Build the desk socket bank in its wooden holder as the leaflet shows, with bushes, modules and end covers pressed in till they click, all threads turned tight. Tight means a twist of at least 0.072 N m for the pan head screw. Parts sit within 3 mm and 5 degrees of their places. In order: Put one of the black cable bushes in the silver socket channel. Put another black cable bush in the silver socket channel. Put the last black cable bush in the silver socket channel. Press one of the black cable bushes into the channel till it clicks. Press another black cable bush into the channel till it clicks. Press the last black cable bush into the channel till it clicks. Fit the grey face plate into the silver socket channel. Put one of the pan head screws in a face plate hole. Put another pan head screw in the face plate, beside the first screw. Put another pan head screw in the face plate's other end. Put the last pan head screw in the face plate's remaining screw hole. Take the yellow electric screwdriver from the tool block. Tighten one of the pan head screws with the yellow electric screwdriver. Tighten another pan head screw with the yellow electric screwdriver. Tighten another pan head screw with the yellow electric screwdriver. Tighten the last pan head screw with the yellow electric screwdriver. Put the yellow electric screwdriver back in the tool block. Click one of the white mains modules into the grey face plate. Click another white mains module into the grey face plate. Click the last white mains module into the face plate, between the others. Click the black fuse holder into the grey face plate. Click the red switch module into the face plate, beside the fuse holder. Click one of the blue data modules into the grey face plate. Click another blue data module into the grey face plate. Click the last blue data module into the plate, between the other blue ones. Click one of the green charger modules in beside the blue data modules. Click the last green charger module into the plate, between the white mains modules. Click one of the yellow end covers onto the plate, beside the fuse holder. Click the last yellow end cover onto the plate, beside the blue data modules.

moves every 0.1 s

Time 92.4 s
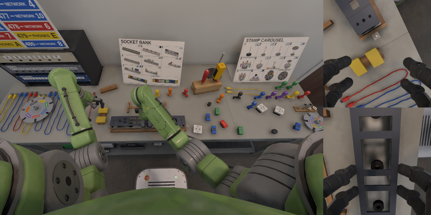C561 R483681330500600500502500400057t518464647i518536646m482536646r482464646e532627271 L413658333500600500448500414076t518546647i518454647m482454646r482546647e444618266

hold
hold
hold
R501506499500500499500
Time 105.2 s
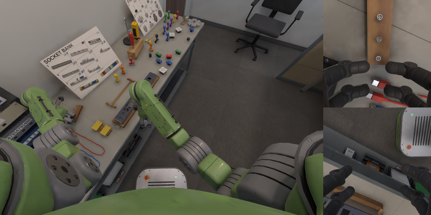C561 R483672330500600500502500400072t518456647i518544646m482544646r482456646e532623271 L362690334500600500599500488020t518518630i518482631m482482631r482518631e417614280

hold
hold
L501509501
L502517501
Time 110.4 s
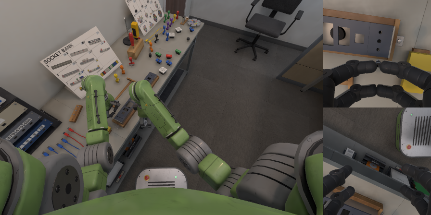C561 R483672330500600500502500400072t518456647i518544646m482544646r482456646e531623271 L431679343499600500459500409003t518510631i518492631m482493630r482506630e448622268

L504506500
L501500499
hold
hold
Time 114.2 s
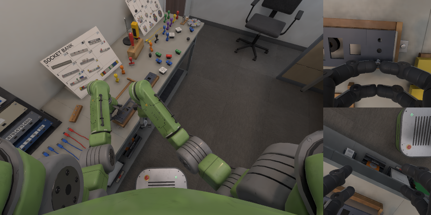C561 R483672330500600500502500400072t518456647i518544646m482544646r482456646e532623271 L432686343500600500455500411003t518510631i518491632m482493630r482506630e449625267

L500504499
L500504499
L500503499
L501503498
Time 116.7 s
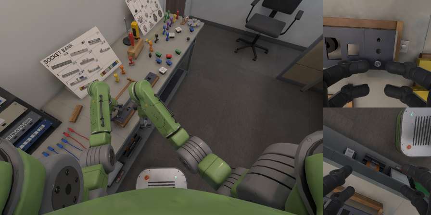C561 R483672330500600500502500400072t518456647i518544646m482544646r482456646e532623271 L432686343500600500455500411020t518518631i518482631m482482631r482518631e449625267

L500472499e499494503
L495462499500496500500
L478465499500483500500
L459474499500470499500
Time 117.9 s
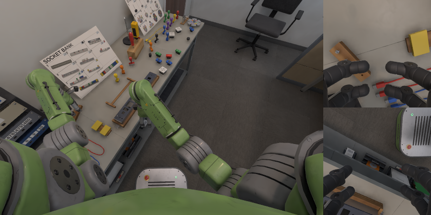C561 R483671330500600500502500400072t518456647i518544646m482544646r482456646e532622271 L377671342501600500573499432020t518518631i518482631m482482631r482518631e426611281

L453522499500461502500
L464536499500462502500
L477542499501466502500
L488536499501473502500
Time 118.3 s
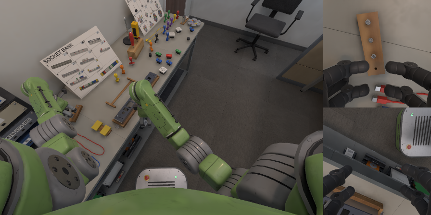C561 R483671330500600500502500400072t518456647i518544646m482544646r482456646e532622271 L364685342501600499597499477020t518518631i518482631m482482631r482518631e416609286

L496522499501485502500
L500508499
L502500500501499501500
hold
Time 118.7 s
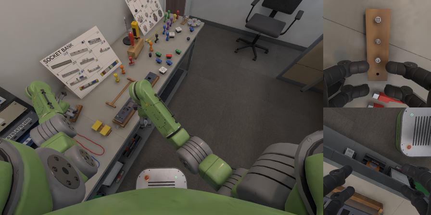C561 R483671330500600500502500400072t518456647i518544646m482544646r482456646e532623271 L363689342500600500599500486020t518518631i518482631m482482631r482518631e414610287

hold
L501510498500499500500
L501518497500498500500
L501514497
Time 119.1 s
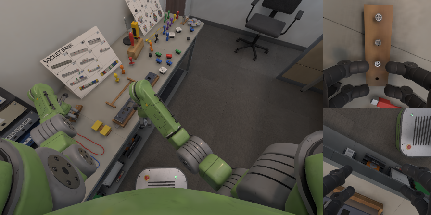C561 R483671330500600500502500400072t518456647i518544646m482544646r482456646e532622271 L363694342501600499599499488020t518518631i518482631m482482631r482518631e414611287

L501504499
hold
hold
hold
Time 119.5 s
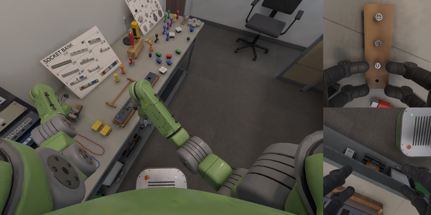C561 R483671330500600500502500400072t518456647i518544646m482544646r482456646e532623271 L363695342500600500599500488020t518518631i518482631m482482631r482518631e414611287

L501498499
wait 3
Lt500493500i500505500m500505500r500495500
hold
Li500505500m500505500r500495500
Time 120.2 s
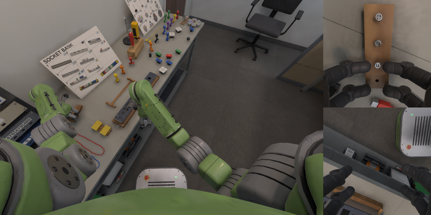C561 R483671330500600500502500400072t518456647i518544646m482544646r482456646e532622271 L363694342500600500599500488012t518513631i518485631m482485631r482515631e414611287

Lt500497500i500505500m500505500r500495500
Lt500497500i500505500m500505500r500495500
Li500505500m500505500r500495500
Lt500501499i500501499m500505500r500495500
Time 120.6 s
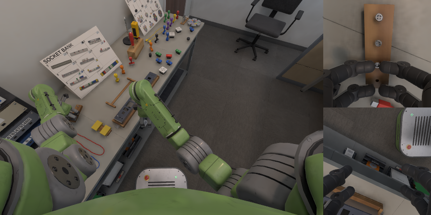C561 R483671330500600500502500400072t518456647i518544646m482544646r482456646e532622271 L363694342500600500599500488004t518510631i518490631m482491631r482509631e414611287

Li500500499m500505500r500495500
Lt500498499i500504498m500502499r500498499
Lt500497499i500505498m500502498r500498498
hold
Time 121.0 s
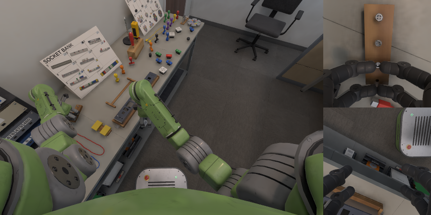C561 R483671330500600500502500400072t518456647i518544646m482544646r482456646e532622271 L363694342500600500599500488003t518510631i518491631m482493631r482507631e414611287

hold
hold
hold
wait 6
R519496503500505500500t500501500i500499500m500499500r500501500 L501497498
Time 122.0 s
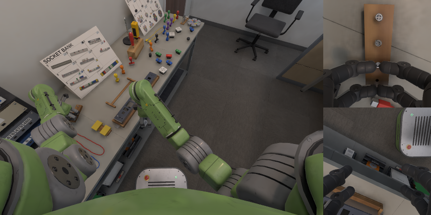C561 R483671330500600500502500400072t518456647i518544646m482544646r482456646e532622271 L363694342500600500599500488003t518510631i518491631m482493630r482507630e414611287

R539493507500511500500t500504500i500494500m500494500r500506500 L501495498
R555491511500515500500t500502500i500498500m500498500r500502500 L502492499
R563491512500517500500t500502500i500497500m500497500r500503500 L502488500
R567493513500519500500t500501500i500499500m500499500r500501500 L502475500
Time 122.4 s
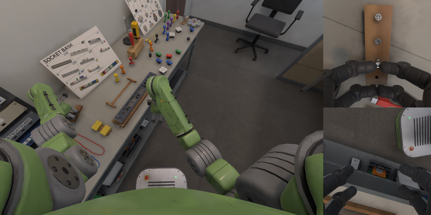C561 R503668334499600500483500401066t518459647i518540646m482541646r482459646e540623268 L363692342500600500599500488003t518510631i518491631m482493630r482507630e414611287

R568495514500519499500 L502462499500502501500
R568499514500519499500 L507456499500510501500
R566502513500518499500 L514459498500520500500e510495494
R556504510500515499500 L522469499500530499500e514500494
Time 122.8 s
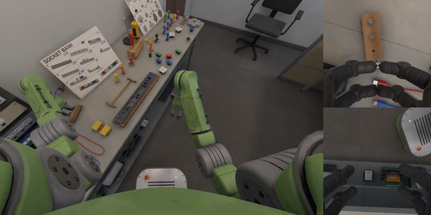C561 R530668340499600500457500410064t518460647i518540646m482540646r482460646e548623267 L365676342499600501597501474003t518510631i518491631m482493630r482507630e418608284

R544504508500512499500 L529480499499536499500e516504494
R525502505500507499500 L533490499499539499500e518507493
R510500502 L534494499499539500500e519509492
L534496498499539500500e519509492
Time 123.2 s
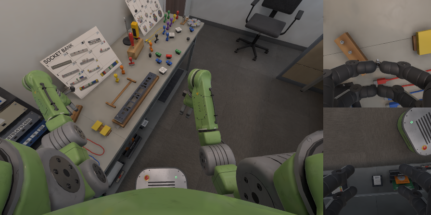C561 R541669342499600500448500415064t518460647i518540646m482540646r482460646e550624268 L378671341499600501570501429003t518510631i518491631m482493630r482507630e426611280

L534496498499539499500e518508492
L535496499500539499500e517508492
L535497499500539499500e516508492
L535498498499539499500e516508493
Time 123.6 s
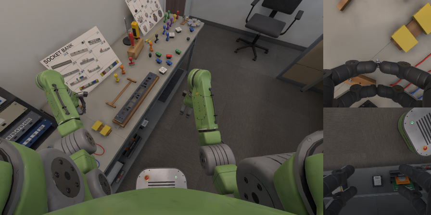C561 R542669342500600500448500415064t518460647i518540646m482540646r482460646e550624268 L392669341499600501522501402003t518510631i518491631m482493630r482507630e434615276

L534498499499539500500
L535499499499539500500
L535500499500539499500
L534501499500538499500
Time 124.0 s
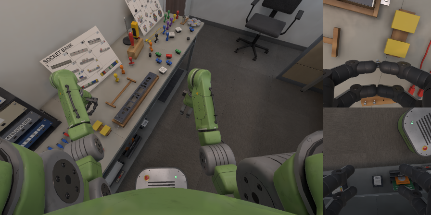C561 R542669342500600500448500415064t518460647i518540646m482540646r482460646e550624268 L406668341499600500466500406003t518510631i518491631m482493630r482507630e440618272

L534501499499538500500
L534501498499538500500
L534502498500538499500
L534503499500538499500
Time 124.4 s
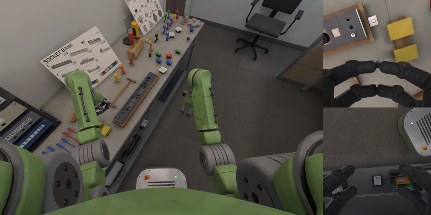C561 R541669342500600500448500415064t518460647i518540646m482540646r482460646e550624268 L420669341499600500422500438003t518510631i518491631m482493630r482507630e445621269

L534503499500538500500
L533504499500538500500
L533506498499539499500
L532509498499539499500
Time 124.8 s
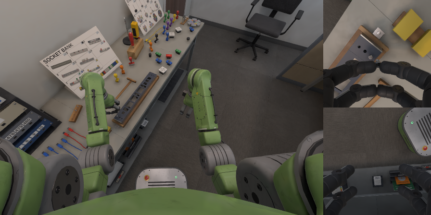C561 R541669343500600500448500415064t518460647i518540646m482540646r482460646e550624268 L434671341499600500401499489003t518510631i518491631m482493630r482507630e449624266

L530514499500538500500
L524519499500537500500
L518521499500534500500
L510515499500521499500
